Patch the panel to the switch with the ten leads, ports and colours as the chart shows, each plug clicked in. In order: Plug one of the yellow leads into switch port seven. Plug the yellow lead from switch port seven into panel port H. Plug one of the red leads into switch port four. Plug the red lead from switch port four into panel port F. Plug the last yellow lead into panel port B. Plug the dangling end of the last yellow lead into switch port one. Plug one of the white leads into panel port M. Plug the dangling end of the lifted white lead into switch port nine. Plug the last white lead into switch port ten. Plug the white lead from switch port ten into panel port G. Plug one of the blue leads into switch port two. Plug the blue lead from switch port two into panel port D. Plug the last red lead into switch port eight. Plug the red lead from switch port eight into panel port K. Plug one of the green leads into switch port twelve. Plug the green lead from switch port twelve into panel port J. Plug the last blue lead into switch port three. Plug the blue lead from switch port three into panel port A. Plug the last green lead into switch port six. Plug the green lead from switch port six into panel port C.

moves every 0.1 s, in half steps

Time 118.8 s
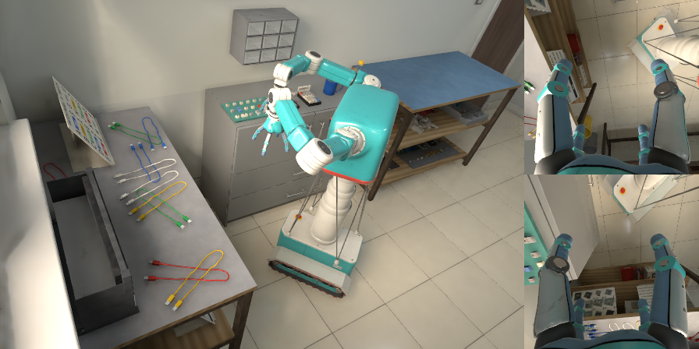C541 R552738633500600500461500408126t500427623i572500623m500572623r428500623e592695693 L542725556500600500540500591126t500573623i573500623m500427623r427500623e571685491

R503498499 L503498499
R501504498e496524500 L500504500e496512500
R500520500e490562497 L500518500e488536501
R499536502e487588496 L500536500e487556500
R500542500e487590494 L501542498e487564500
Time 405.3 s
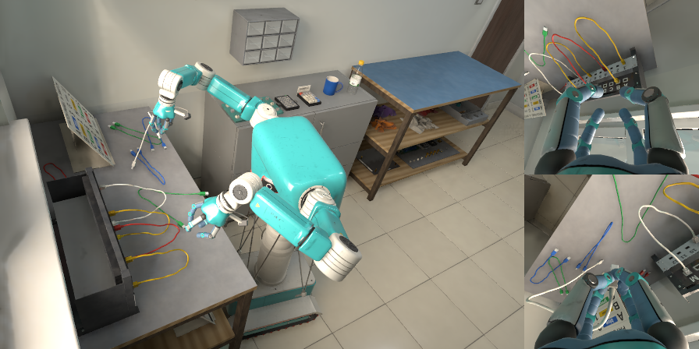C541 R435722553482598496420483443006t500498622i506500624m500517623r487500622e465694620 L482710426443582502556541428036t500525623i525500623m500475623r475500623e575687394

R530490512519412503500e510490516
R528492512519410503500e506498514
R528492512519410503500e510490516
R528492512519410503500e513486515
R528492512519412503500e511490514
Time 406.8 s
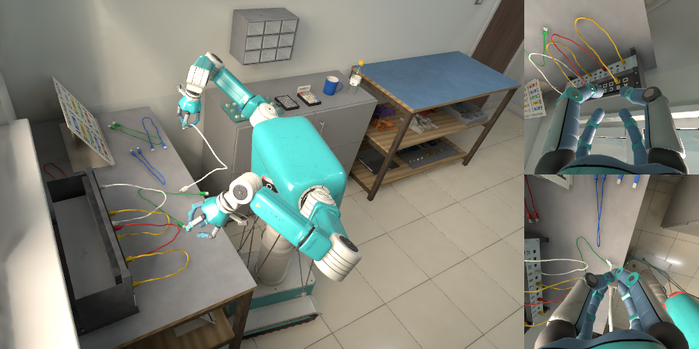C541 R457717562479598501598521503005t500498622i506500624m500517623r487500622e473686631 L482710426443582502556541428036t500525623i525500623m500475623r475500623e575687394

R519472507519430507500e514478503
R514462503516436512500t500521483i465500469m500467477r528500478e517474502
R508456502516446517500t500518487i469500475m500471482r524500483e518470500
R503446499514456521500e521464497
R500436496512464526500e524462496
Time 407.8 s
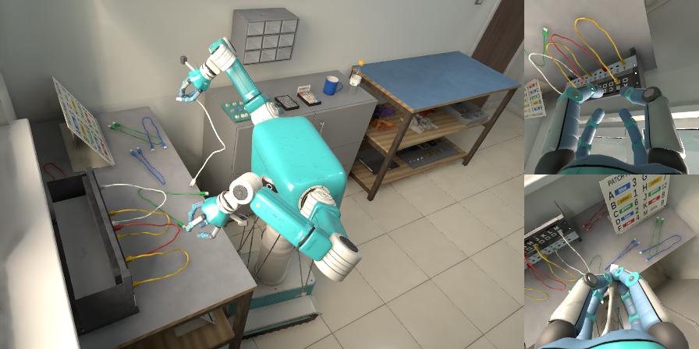C541 R453682559434575499556550566005t500498622i506500624m500517623r487500622e485668628 L483710426443582501556541428036t500525623i525500623m500475623r475500623e575687394

R471406481499496542500e521468484
R470410480499496542500e523470485
R468412479501496543500t500519486i467500473m500470480r526500482e513478482
R463414475501498543500t500521483i465500469m500467476r529500478e504484478
R458416472500498545500t500519486i467500473m500470480r526500482e501488476
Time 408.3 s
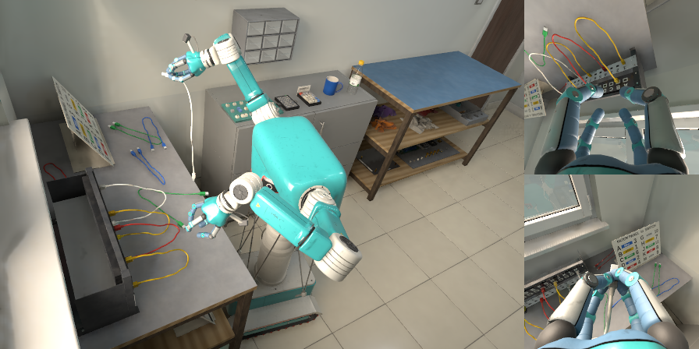C541 R443657553410544497531567567005t500498622i506500624m500517623r487500622e489661623 L483710426443582501556541428036t500525623i525500623m500475623r475500623e575687394

R456418471500498545500t500521483i465500468m500467476r529500478e498492477
R454420471501496543500t500524480i462500464m500464472r531500474e495494478
R451424469501496543500t500525479i461500462m500463470r532500472
R447426467501498543500
R445426466501498543500
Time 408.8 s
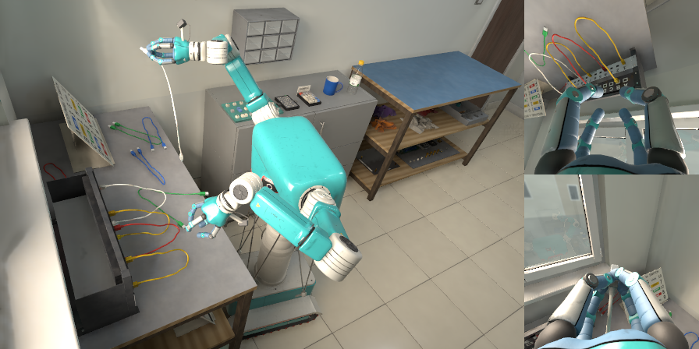C541 R429636544400505495500573569005t500499622i506500624m500517623r488500622e488659615 L483710426443582501556541428036t500525623i525500623m500475623r475500623e575687394

R447426467501498543500t500524479r532500473
R448428470502498541500
R455438473500500536500
R470456480500500527500
R483474489501500516500
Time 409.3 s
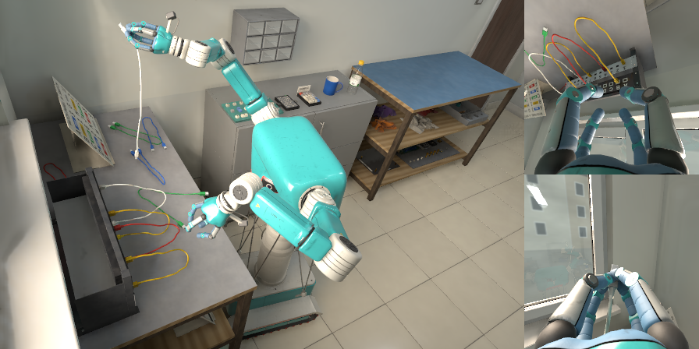C541 R417620537404474494478569569005t500499622i506500624m500517623r488500622e484660606 L483710426443582502556541428036t500525623i525500623m500475623r475500623e575687394

R496486498t500523481i462500464m500464472r531500475
Rt500518486i468500474m500470480r524501483
Rt500517487i469500475m501471481r523501484
Rr523501484
R502498501m501471481r523501484
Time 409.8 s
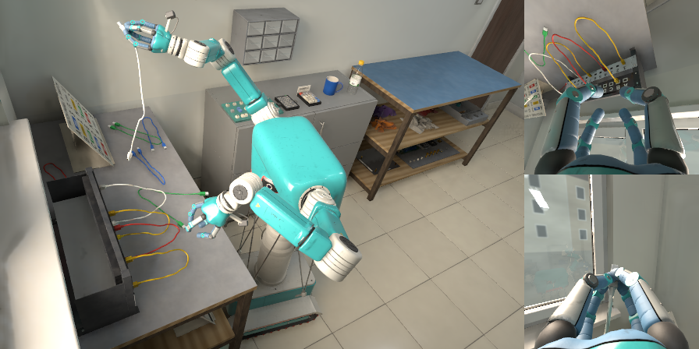C541 R416619537404473494477568569005t500499622i506500624m500517623r488500622e484660605 L483710426443582502556541428036t500525623i525500623m500475623r475500623e575687394

Rm501471481r523501484
Rm501471481r523501484
Rm501471481r523501484
Rm501471481r523501484
Rm501471481r523501484
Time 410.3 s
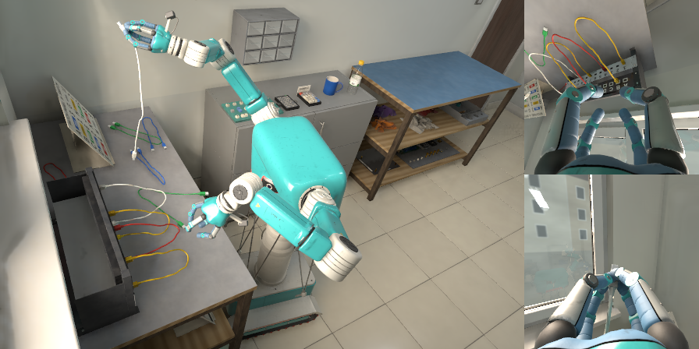C541 R416619537404473494477568569005t500499622i506500624m500517623r488500622e484660605 L483710426443582502556541428036t500525623i525500623m500475623r475500623e575687394

Rm501471481r523501484
Rm501471481r523501484
Rm501471481r523501484
R506496492m501471481r523501484 L500498509
R511496479m501471481r523501484 L498502521499498502500
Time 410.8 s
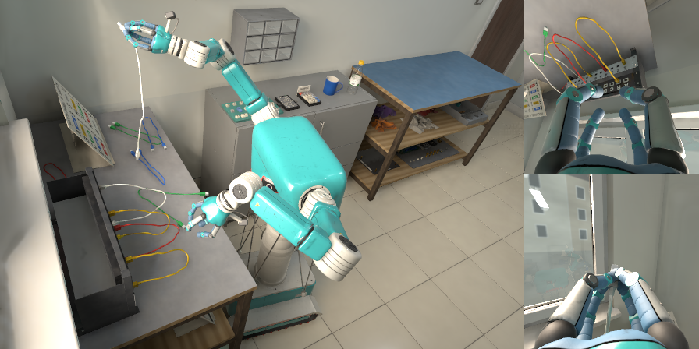C541 R417619535404473495477568569005t500499622i506500624m500517623r488500622e484660605 L482710427443582501556541428036t500525623i525500623m500475623r475500623e575687394

R521496453499498502500m501471481r523501484 L494506544500496504500
R532496422m501471481r523501484 L490512573499496506500
R541496400500498500500m501471481r523501484e517484412 L486516596498496508500
R545496386m501471481r523501484e526486399 L484520608500494509500
R548496385m501471481r523501484e530496390 L483520615500494509500
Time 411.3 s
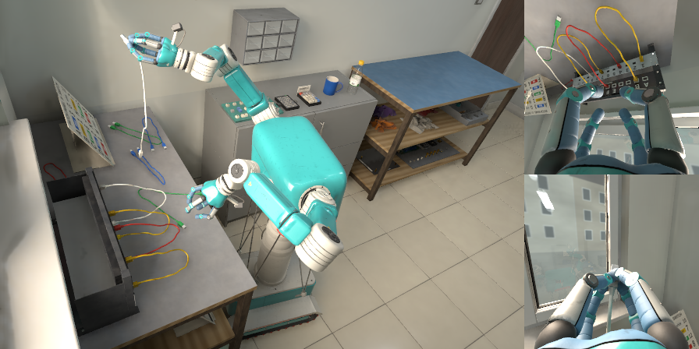C541 R426619511404473493476568569005t500499622i506500624m500517623r488500622e487657586 L478715450437578498557544431036t500525623i525500623m500475623r475500623e563684397

R549498384500498500500m501471481r523501484e535506385 L484520617500494509500e412468548
R545498391m501471481r523501484e538512392 L483520615500494509500e411468558
R541496404m501471481r523501484e543518401 L483520615499494511500e407472570
R532496427501498503500m501470481r523501484 L480518608500494509500e411478576
R520498454m501470481r523502484 L475514599501496507500
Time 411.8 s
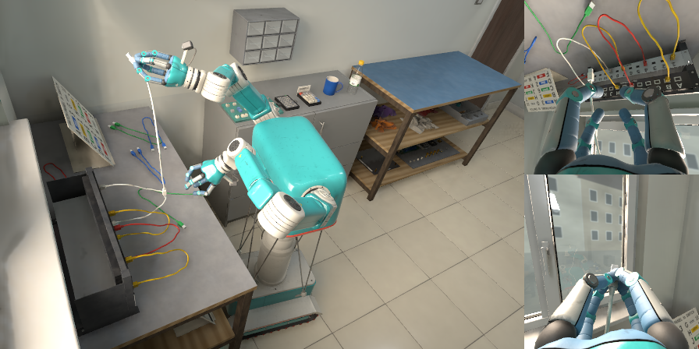C541 R436619485404472492474568569005t500499622i506500624m500517623r488500622e497661558 L472720481431572494556549433036t500525623i525500623m500475623r475500623e538676415

R512498477m502470481r523502484 L467508584502498505500
Rm502470480r523502484 L460504567
Rm502470480r523502484 L463500548499500502500
Rm502470480r523502484 L473498531
R502496501m502470480r523502484 L485496517
